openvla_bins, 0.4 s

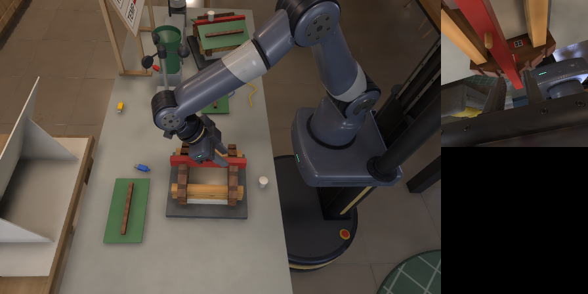R 8 26 797, 54 48 69, 1 -83 56, 30. Base. Camera 839, 5 -57 -82

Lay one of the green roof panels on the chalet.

126 74 151 127 89 101 83 128 128 128
